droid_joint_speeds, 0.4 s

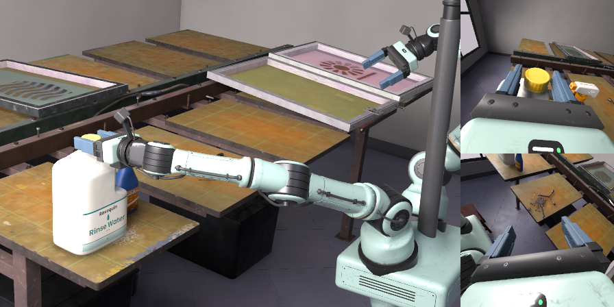R joints 3 -39 -12 109 26 75 87, 215 -246 344, 58 60 -55, 81 -48 34, 94. L joints 64 46 59 34 18 43 106, 556 620 265, 99 -8 -11, -8 -100 0, 60. Torso joints 330. Camera -521 1710 868, 49 -78 -37, -82 -56 8

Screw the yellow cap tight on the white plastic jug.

[0.00, 0.00, 0.00, 0.00, 0.00, 0.00, 0.00, 0.00, 0.23, -0.17, 0.11, 0.54, 0.12, -0.52, -0.07, 0.37, 0.000]
